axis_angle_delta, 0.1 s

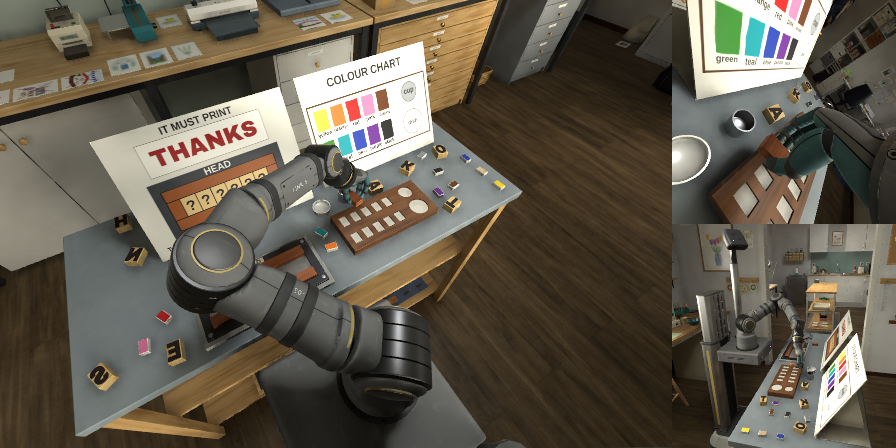R 436 -186 73, -4 -1 -100, 23 -97 0, 21, tips 13 22 104, 18 56 105, 3 56 105. Base. Camera 4 122 666, 51 -30 -80, -50 -86 0

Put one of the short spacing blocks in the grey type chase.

position: -3.2 7.9 0.0; rotation: -0.03 0.31 -0.95 5.8; gripper: 0.7; thumb: 0.1 0.6 -0.1; index: 0.0 -0.3 -0.1; middle: 0.0 -0.2 -0.1
base: 0.0 0.0 0.0
